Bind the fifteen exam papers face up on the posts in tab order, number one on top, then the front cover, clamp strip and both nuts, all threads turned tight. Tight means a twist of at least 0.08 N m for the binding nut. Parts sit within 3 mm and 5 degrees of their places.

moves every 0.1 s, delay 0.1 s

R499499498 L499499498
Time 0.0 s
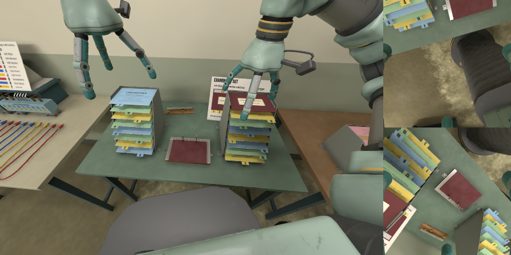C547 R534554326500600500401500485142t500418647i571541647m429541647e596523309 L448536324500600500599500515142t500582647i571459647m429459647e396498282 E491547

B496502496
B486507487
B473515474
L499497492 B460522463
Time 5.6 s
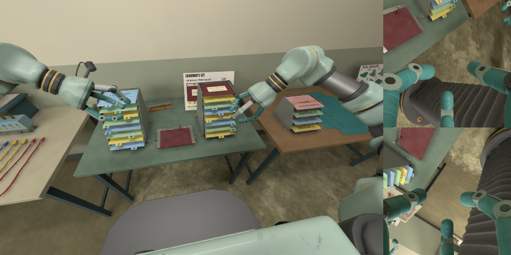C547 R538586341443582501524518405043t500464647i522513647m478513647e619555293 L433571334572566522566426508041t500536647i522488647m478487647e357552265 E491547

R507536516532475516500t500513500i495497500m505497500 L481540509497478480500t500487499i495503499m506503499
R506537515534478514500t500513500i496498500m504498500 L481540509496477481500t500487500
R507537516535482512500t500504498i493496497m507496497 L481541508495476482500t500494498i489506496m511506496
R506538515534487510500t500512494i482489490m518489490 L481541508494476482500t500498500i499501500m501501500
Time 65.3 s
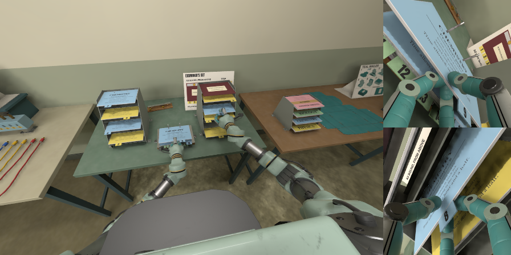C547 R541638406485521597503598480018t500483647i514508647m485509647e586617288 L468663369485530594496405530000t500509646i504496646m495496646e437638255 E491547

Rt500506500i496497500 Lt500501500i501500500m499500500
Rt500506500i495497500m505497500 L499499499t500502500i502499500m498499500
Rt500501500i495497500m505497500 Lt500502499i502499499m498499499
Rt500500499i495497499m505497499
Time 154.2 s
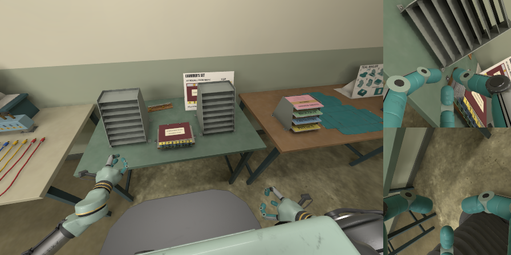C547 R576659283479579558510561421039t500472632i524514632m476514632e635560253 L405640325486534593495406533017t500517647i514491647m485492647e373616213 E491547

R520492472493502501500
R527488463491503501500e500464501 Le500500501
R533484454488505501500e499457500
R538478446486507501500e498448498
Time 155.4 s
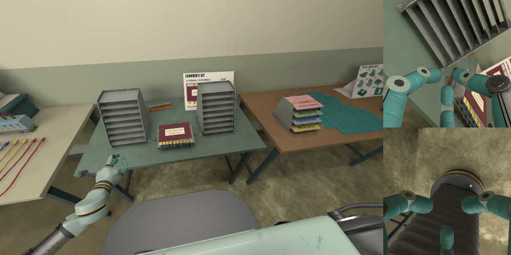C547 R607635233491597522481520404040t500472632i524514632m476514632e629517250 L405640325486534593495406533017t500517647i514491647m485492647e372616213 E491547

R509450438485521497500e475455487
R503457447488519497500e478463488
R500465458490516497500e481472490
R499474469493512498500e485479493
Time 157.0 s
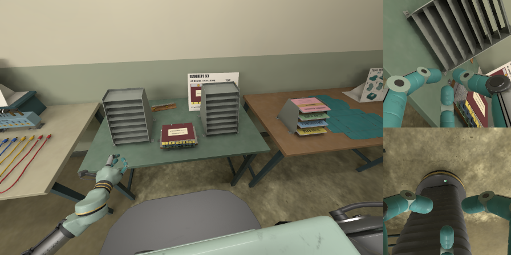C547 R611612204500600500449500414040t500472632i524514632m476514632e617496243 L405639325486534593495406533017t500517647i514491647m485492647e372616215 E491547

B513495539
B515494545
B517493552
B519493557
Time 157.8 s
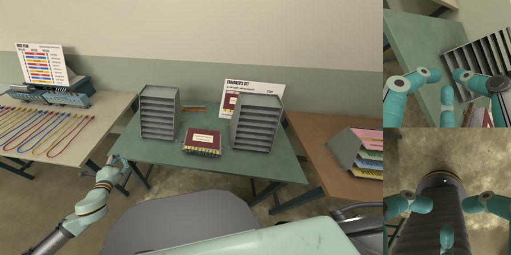C547 R611612204499600500449499414040t500472632i524514632m476514632e617496240 L405639325486534593495406533017t500517647i514491647m485492647e372616215 E491547

B526491579
B527490582
B529490584
B530490586
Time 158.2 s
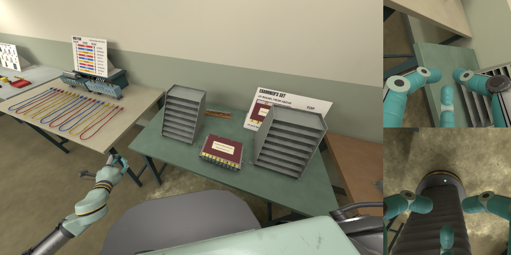C547 R611612204499600500449499414040t500472632i524514632m476514632e617496239 L405639325486534593495406533017t500517647i514491647m485492647e372616216 E491547

R499499500 B530490589
B530490590
B530490591
B531490591
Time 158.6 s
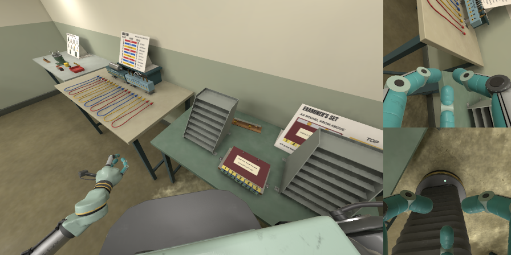C547 R610612204499600500449499414040t500472632i524514632m476514632e617496244 L405639325486534593495406533017t500517647i514491647m485492647e372616213 E491547

B531490591
B530490590
B530490589
B529490588
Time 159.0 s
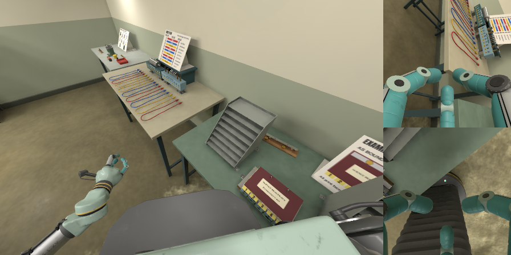C547 R610612204499600500449499414040t500472632i524514632m476514632e617496244 L405639325486534593495406533017t500517647i514491647m485492647e372616213 E491547

B529490585
B528490582
B527490579
B525491576
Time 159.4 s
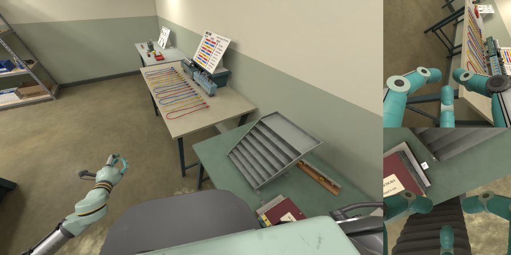C547 R611612204499600500449499414040t500472632i524514632m476514632e617496239 L405640325486534593495406533017t500517647i514491647m485492647e372616215 E491547

B524492572
B523492568
B521492563
B519493558
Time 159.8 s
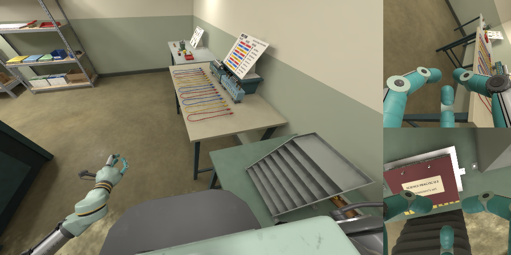C547 R611612204499600500449499414040t500472632i524514632m476514632e617496240 L405640325486534593495406533017t500517647i514491647m485492647e372616215 E491547

B517494553
B516494547
B514495541
B512495535
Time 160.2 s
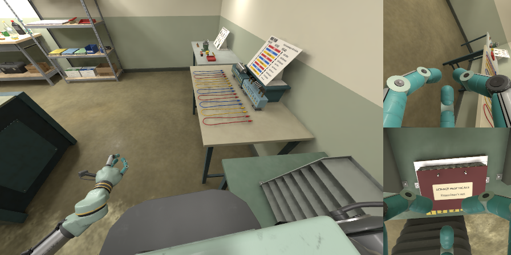C547 R611612204499600500449499414040t500472632i524514632m476514632e617496241 L405640325486534593495406533017t500517647i514491647m485492647e372616214 E491547

B509496529
B507497522
B505498515
B503499508
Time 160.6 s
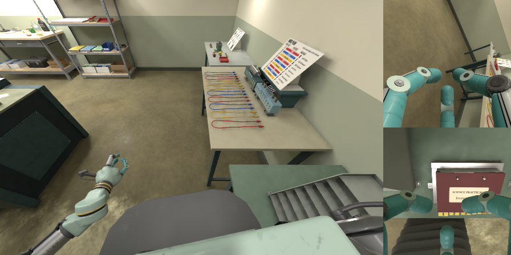C547 R611612204499600499449499414040t500472632i524514632m476514632e617496243 L405640324486534593495406534017t500517647i514491647m485492647e372616212 E491547

hold
hold
hold
hold
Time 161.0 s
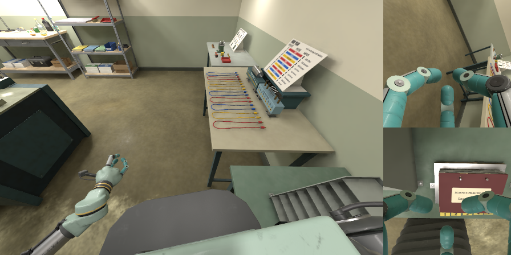C547 R611612204499600500449499414040t500472632i524514632m476514632e617496244 L405640325486534593495406533017t500517647i514491647m485492647e373616213 E491547

hold
E499500
E487499
E463498
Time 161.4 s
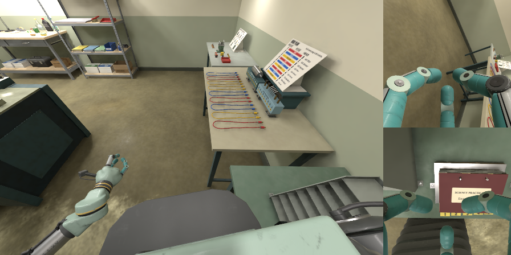C547 R611612204499600500449499414040t500472632i524514632m476514632e617496244 L405640325486534593495406533017t500517647i514491647m485492647e373616213 E491547

E430495
E397493
E369491
E349490
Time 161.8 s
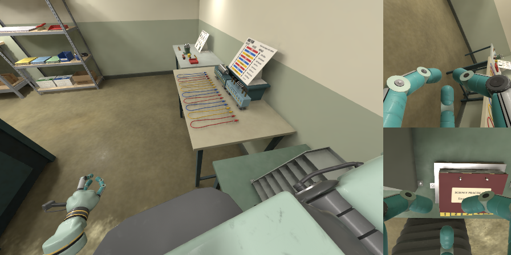C546 R612613239500600500476499403040t500472632i524514632m476514632e607496278 L381640296460534585486406531017t500517647i514491647m485492647e381616179 E474546

E340490
E341490
E354491
E377492
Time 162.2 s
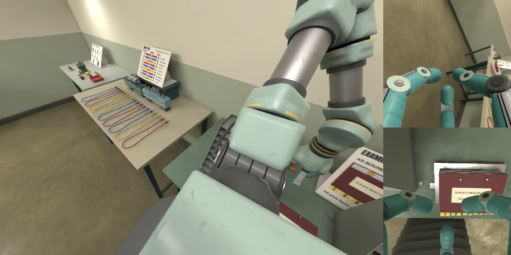C544 R581614308500600499539499408040t500472632i524514632m476514632e552497337 L362641213417534543470406516017t500517647i514491647m485492647e433617121 E437543

E409494
E445496
hold
hold
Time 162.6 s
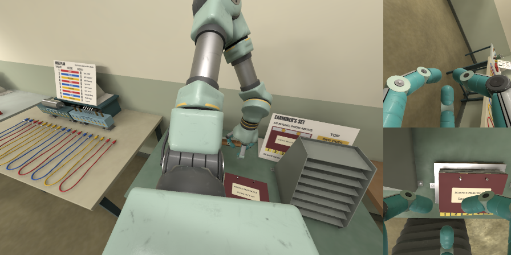C542 R546614334500600499569499428040t500472632i524514632m476514632e509498350 L375642167407534511466406504017t500517647i514491647m485492647e474618107 E416542

hold
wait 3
R502502505
R503506513
R505514526501499500500
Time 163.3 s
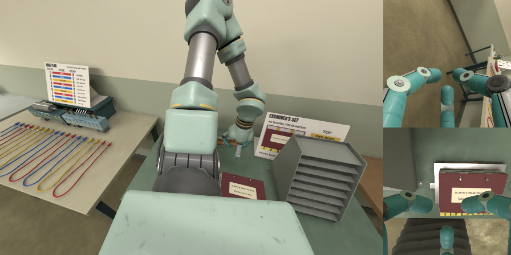C542 R542614335500600499572499430040t500472632i524514632m476514632e505498351 L377642163406534508466406503017t500517647i514491647m485492647e478618106 E414542

R506520538501498500500
R508525549
R509528555501497500500
R510530558
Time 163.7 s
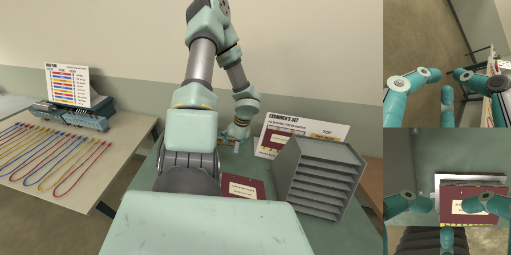C542 R544620346500600500573500432040t500472632i524514632m476514632e505503355 L377642163406534508466406503017t500517647i514491647m485492647e478618106 E414542

R510530558502497500500
R509530558502497500500
R509530558503497500500
R509530559
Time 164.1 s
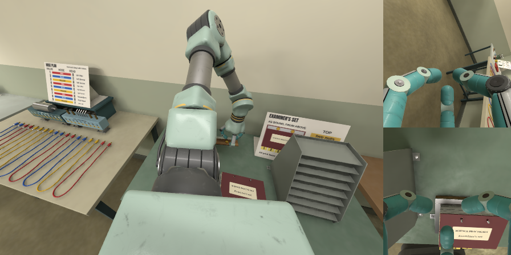C542 R547630364500600501575500434040t500472632i524514632m476514632e505514361 L377642163406534508466406503017t500517647i514491647m485492647e478618106 E414542

R509530558502498500500
R509530559502497500500
R509530558
R509530558502497499500
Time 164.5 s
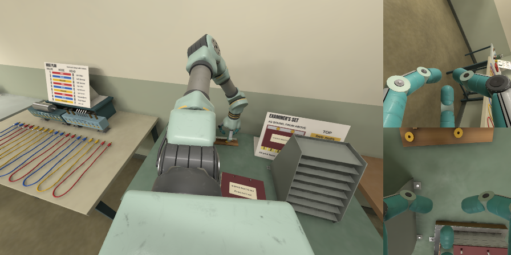C542 R550640383500600502576501436040t500472632i524514632m476514632e505528367 L377642163406534508466406503017t500517647i514491647m485492647e478618106 E414542

R509530558502498499500e498562510
R509528556503497499500e498568507 Le500500500
R509526551
R507521540502498500500
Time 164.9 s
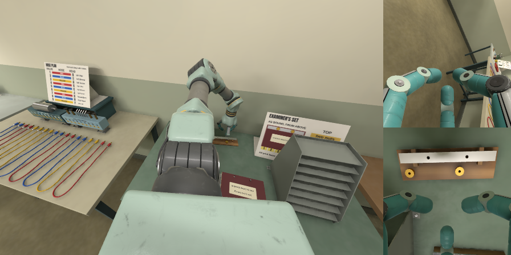C542 R552649401501600503578501438040t500472632i524514632m476514632e505547370 L377642163406534508466406503017t500517647i514491647m485492647e478618106 E414542

R505516529
R504508517
hold
R502500502
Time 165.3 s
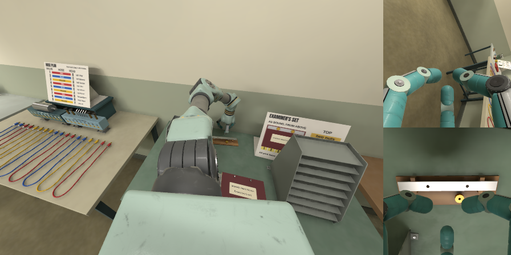C542 R554656412501600504579502439040t500472632i524514632m476514632e507563370 L377642163406534508466406503017t500517647i514491647m485492647e478618105 E414542

hold
hold
hold
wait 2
R501498498
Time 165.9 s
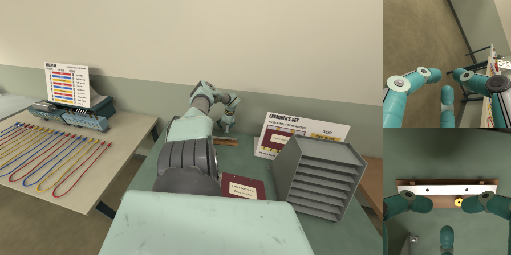C542 R554656413501600505579502439039t500472632i524514632m476514632e507564369 L377642163406534508466406503017t500517647i514491647m485492647e478618105 E414542

R500498498
R500498498
hold
hold
R500505499
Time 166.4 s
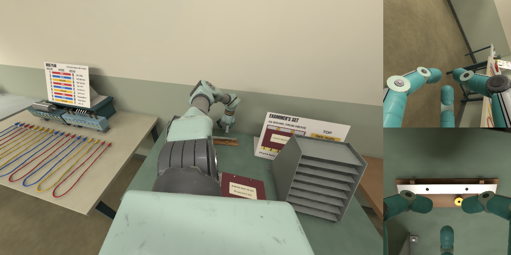C542 R554656413501600505579502439039t500472632i524514632m476514632e507564370 L377642163406534508466406503017t500517647i514491647m485492647e478618105 E414542

R500512500
R501523500e509520496
R501532500
R502537501
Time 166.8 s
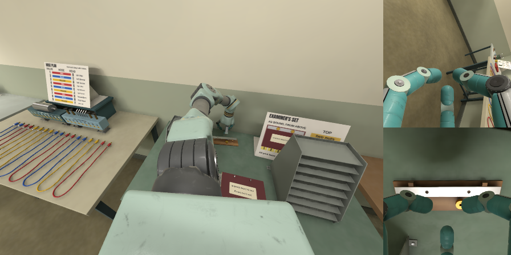C542 R554660413501600505579502439040t500472632i524514632m476514632e508567369 L377642163406534508466406503017t500517647i514491647m485492647e478618106 E414542

R501538501
R501534501
R501528500
R501520500
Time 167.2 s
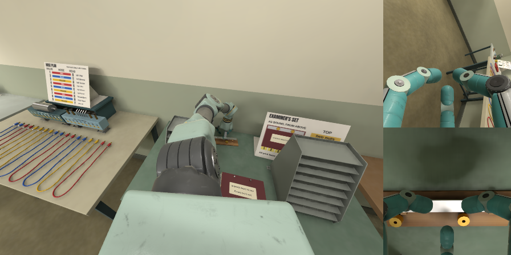C542 R554672414501600505579502439040t500472632i524514632m476514632e512577366 L377642163406534508466406503017t500517647i514491647m485492647e478618105 E414542

R500513500
R500507500
R500503499
hold
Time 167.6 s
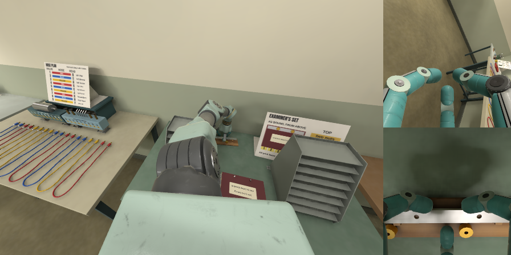C542 R554677414501600505579502439040t500472632i524514632m476514632e516583364 L377642163406534508466406503017t500517647i514491647m485492647e478618105 E414542

Rt500504500i497498500m503498500
Rt500505500i496498500m504498500
hold
Rt500503500i496498500m504498500
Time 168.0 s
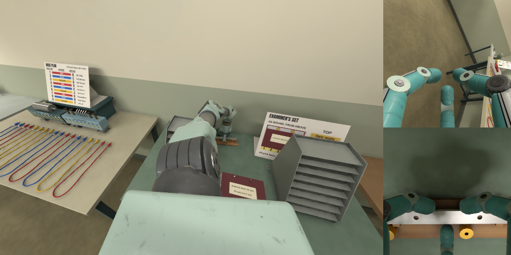C542 R554677414501600505579502439033t500476632i521512632m478512632e516584363 L377642163406534508466406503017t500517647i514491647m485492647e478618105 E414542

Rt500503500i496498500m504498500
Rm504498500
Rt500503500i496498500m504498500
Rt500498500i496498500m499500500
Ri496498500 L501499499
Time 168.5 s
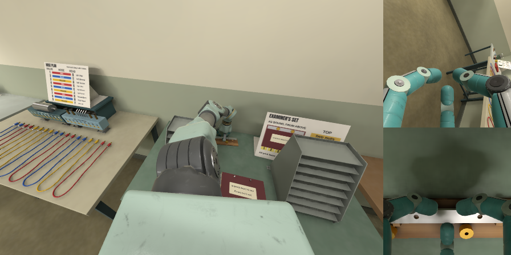C542 R554677414501600505579502439026t500479633i518510633m481511633e516584363 L377642163406534508466406503017t500517647i514491647m485492647e478618106 E414542

Ri495498500
Rt500502500i498500499m503499499
Rt500505498i496498497m506497497
hold
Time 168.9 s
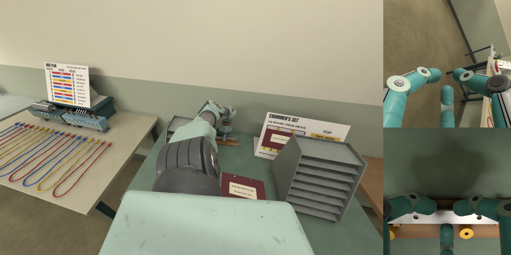C542 R554677414501600505579502439026t500477633i515508633m480511633e516584363 L377642163406534508466406503017t500517647i514491647m485492647e478618106 E414542

Ri496499497
hold
R501497499
R501493499
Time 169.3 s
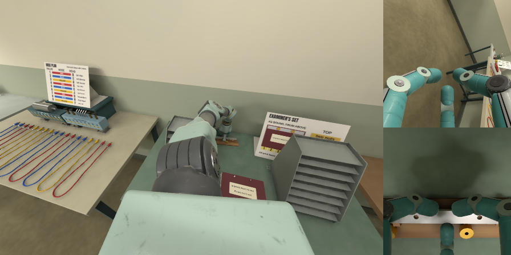C542 R554677414501600505579502439023t500480632i515506632m481511632e516584363 L377642163406534508466406503017t500517647i514491647m485492647e478618106 E414542

R501486496
R502479490500501500500
R504475478499502501500
R507473464498503501500
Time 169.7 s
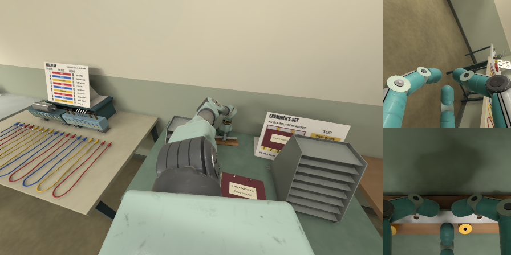C542 R554675414501600505579502439022t500481631i515506631m481511632e513580365 L377642163406534508466406503017t500517647i514491647m485492647e478618105 E414542

R509474452497504501500t500501500i498501499m504498498
R510475444496505501500
R510476440496506501500
R511477439496506501500i497500499m505497498
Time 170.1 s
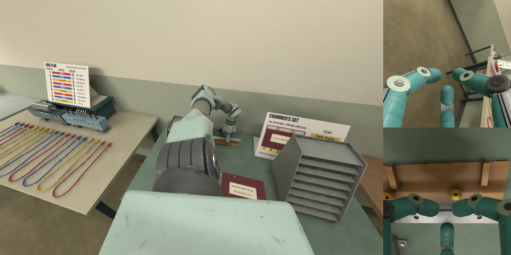C542 R557667401500600503577502436022t500481632i515506631m481511633e508567369 L377642163406534508466406503017t500517647i514491647m485492647e478618105 E414542

R511477438496506501500t500501499m505497497
R511479438496505500500
R510481437497504500500i498501500m504498498
R510484436498503500500i498501499
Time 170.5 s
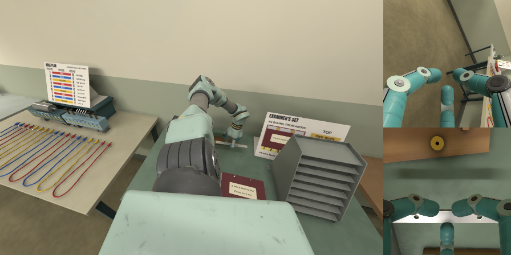C542 R560660382499600499572500431022t500481632i515506632m481511633e506559370 L377642163406534508466406503017t500517647i514491647m485492647e478618106 E414542

R509487436
R508490435500501500500
R507492436501500500500t500500501
R506493437502500500500
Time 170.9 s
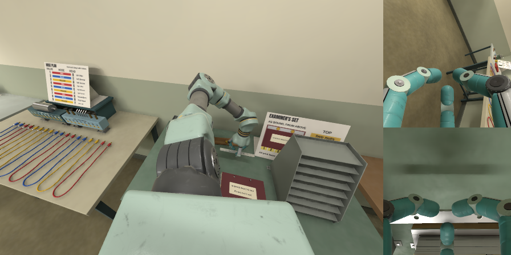C542 R562656365499600498571499429022t500481631i515507632m481511633e505557370 L377642163406534508466406503017t500517647i514491647m485492647e478618106 E414542

R505494445
R505495457t500500499
R503496472
R502497484500500499500
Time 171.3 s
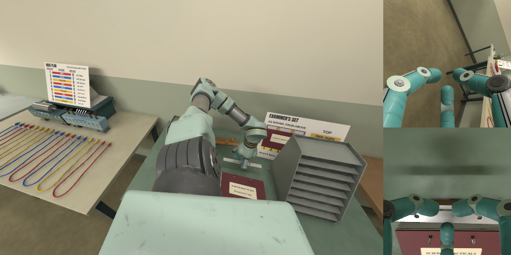C542 R563654345500600500571500429022t500481632i515507631m481511633e508562370 L377642163406534508466406503017t500517647i514491647m485492647e478618106 E414542

hold
hold
hold
hold
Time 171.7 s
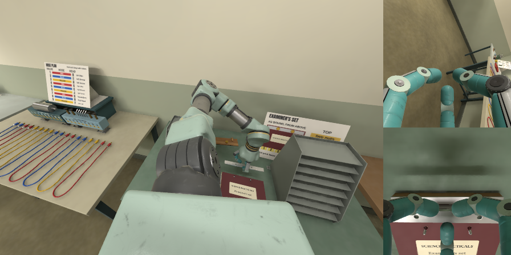C542 R564654341501600500571500429022t500480631i515507631m481511633e509563370 L377642163406534508466406503017t500517647i514491647m485492647e478618106 E414542

hold
R499501492499500501500
R497503484498500502500
R494506473497500502500
R493507468497500502500
R493508468497500502500
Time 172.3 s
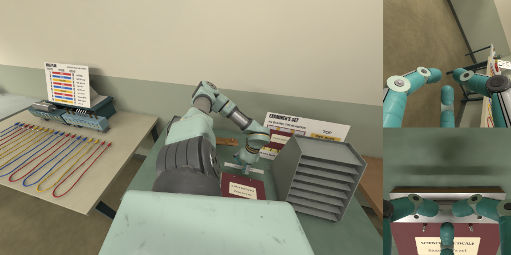C542 R563655337499600498571499429022t500480631i515507631m481511633e509565369 L377642163406534508466406503017t500517647i514491647m485492647e478618106 E414542

R494508473
R497508481498500501500
R498508489
R499507495
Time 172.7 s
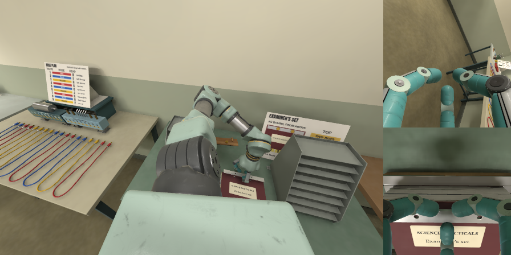C542 R560658328498600496571499429022t500480631i515507631m481511633e511569368 L377642163406534508466406503017t500517647i514491647m485492647e478618106 E414542

R500506498
hold
hold
hold
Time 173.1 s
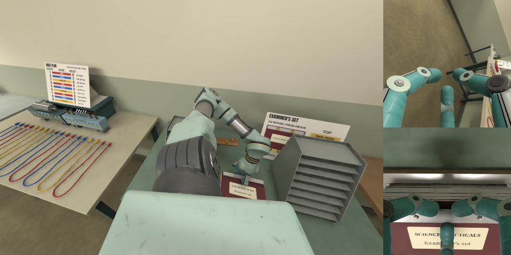C542 R560660327497600495571498429022t500480631i515506631m481511633e512571368 L377642163406534508466406503017t500517647i514491647m485492647e478618106 E414542

hold
R501501500
R501502500
R500504500
R500504499
